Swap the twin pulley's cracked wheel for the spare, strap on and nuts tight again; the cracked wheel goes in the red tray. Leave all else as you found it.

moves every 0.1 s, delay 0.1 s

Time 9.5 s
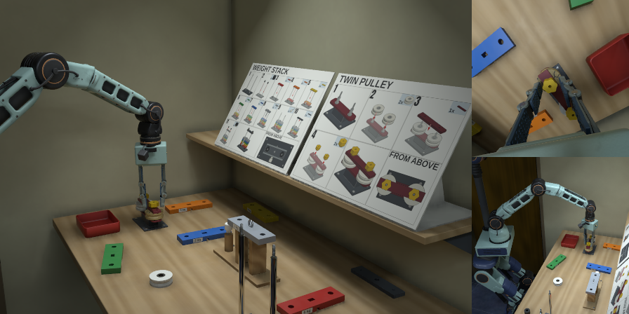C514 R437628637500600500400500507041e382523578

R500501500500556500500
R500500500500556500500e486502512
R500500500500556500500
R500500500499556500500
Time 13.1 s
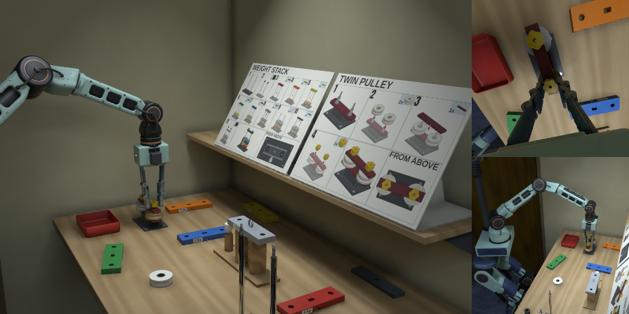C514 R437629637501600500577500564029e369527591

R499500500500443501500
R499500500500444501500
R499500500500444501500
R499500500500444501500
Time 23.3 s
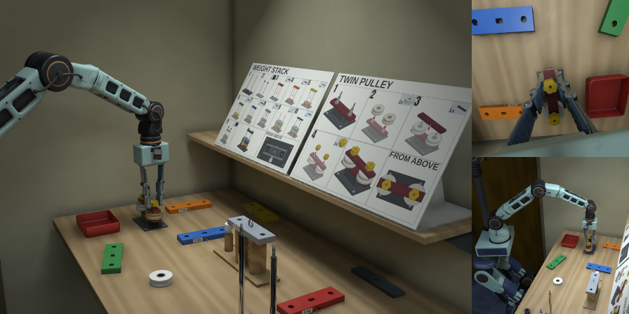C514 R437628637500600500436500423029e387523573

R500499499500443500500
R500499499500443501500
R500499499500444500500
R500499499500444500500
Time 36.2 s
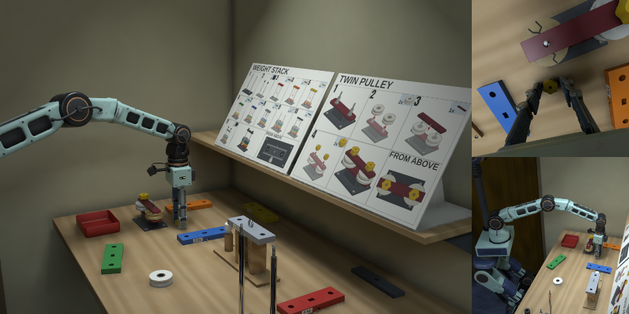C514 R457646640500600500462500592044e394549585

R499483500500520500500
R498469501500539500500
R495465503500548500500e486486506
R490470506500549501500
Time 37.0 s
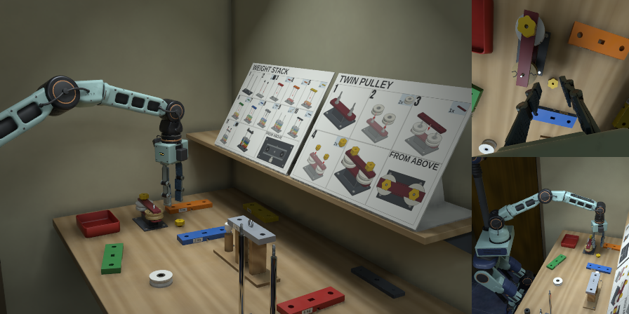C514 R449626644500600500569500572044e382538589

R470488516500549500500
R468491517499549501500
R467493518499549501500
R468495518500550500500
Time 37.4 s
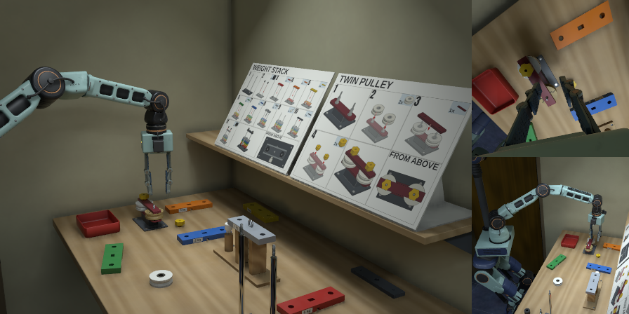C514 R436621652500600500600500506044e371535594

R474503514500550500500
R483514509500546500500
R492521504500529500500
R497521502
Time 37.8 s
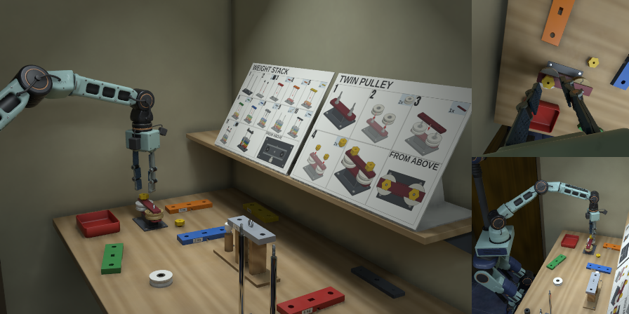C514 R426624657500600500581500441044e363536598

R500513500
hold
R500500500500500500500
hold
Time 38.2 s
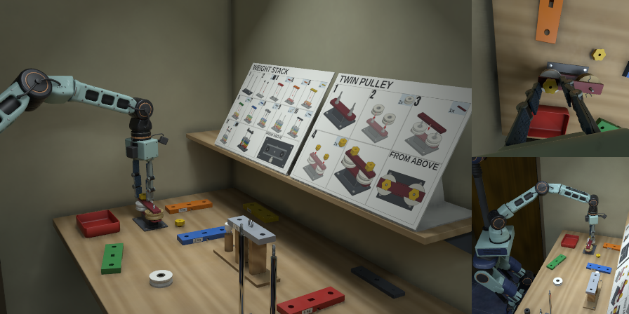C514 R426629657500600500578500438044e364537598

R501500500500500500471
hold
hold
hold
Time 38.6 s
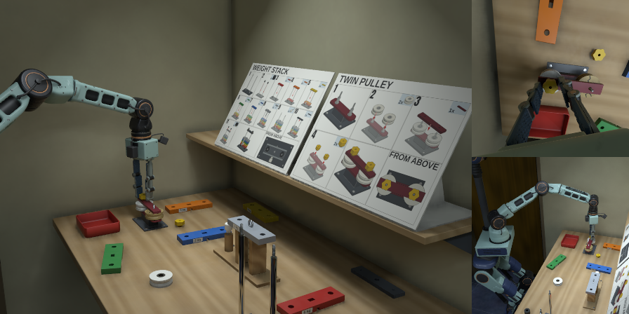C514 R426629657500600500578500438033e364537599

hold
hold
R500500500500496501500
R499500500500476501500
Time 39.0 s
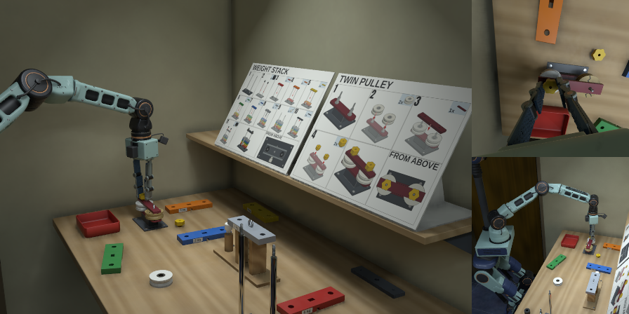C514 R426629657500600500579500438029e364537598

R499500500500455500500
R499500500500445500500
R499500500500444500500
R499500500500443500500
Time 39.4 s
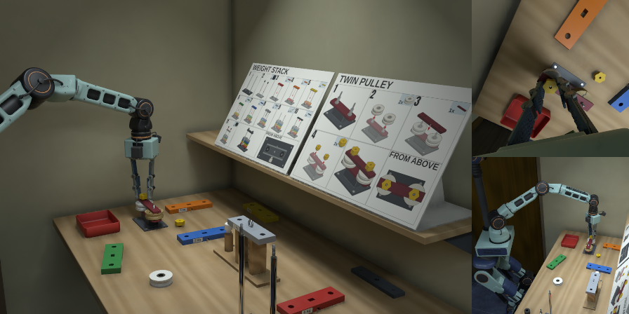C514 R426629657500600500600500500029e367535596

R499500499500444501500
R499500499500444501500
R499500499500443500500
R499500499500444501500e506497495
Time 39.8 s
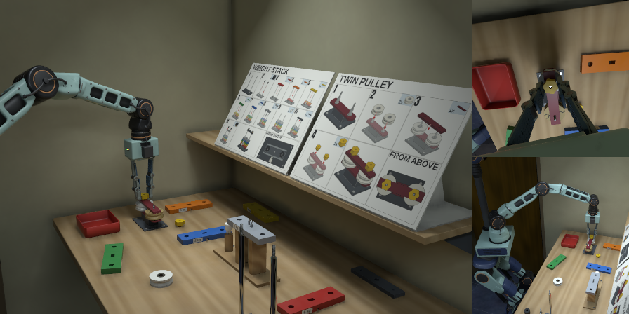C514 R426629657500600500565500576029e371533593

R499500499500444501500
R499500499500443501500
R499500500500443501500
R499500500500443501500
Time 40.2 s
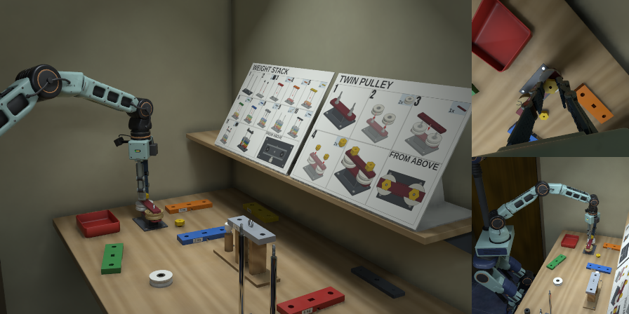C514 R426629657500600500485500599029e374532591

R500500500500444501500
R500500500500444501500
R499500500500444500500
R499500500501444500500
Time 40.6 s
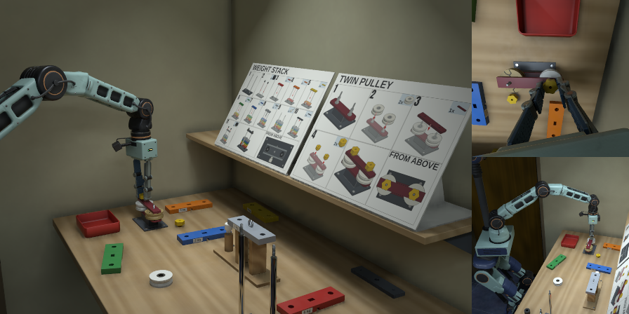C514 R426629657500600499415500553029e378531588

R499500500501444501500
R499500501500443501500
R499500501500443501500
R499500501500443501500
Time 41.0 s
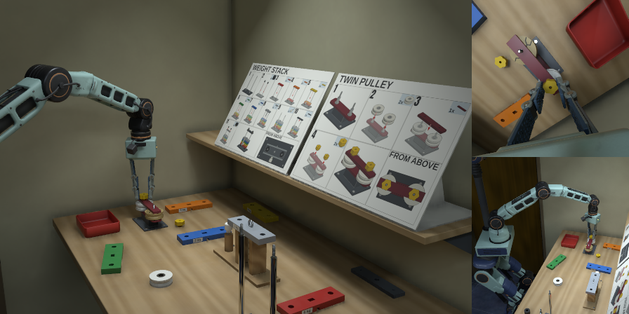C514 R426629656500600500402500481029e381531586

R499500501500444501500
R499500501500444501500
R499500501500444501500
R499500501500444501500
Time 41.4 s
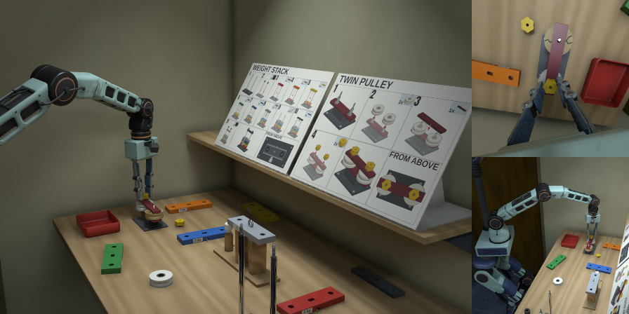C514 R426629657500600500460500408029e387533582

R498500501500444501500
R498500501500444501500
R498500501500444501500
R498499501500443501500
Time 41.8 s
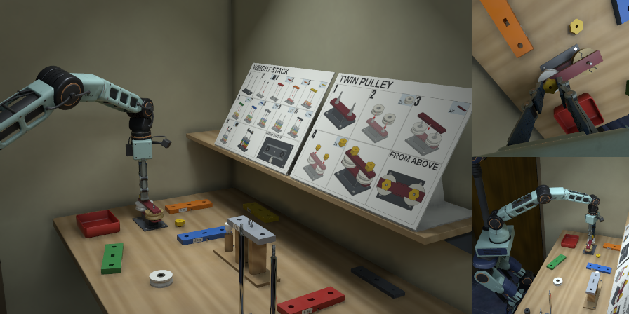C514 R426629657500600500543500410029e391534580

R498499501500447501500
R498499501500467500500
R498499500500489500500
hold
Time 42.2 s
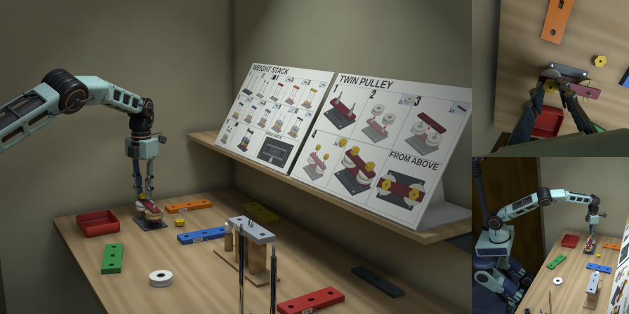C514 R426629657500600500587500451029e393536579

hold
R500500500500500500500
hold
hold
hold
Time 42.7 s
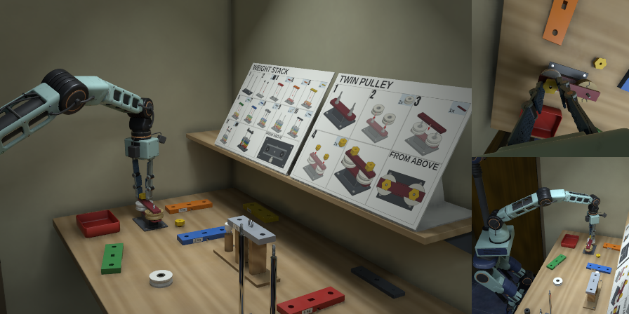C514 R426629657500600500588500452029e393536579

R499500500500501500512
hold
R500499500
hold
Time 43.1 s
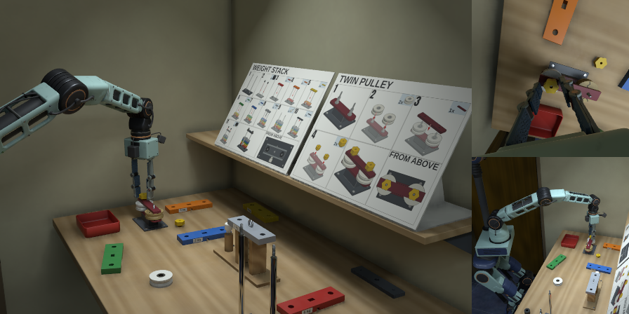C514 R426629657500600500587500451041e393536579

R500500500500509500500
R499500500500531500500
R499500500500549500500
R499500500500556500500
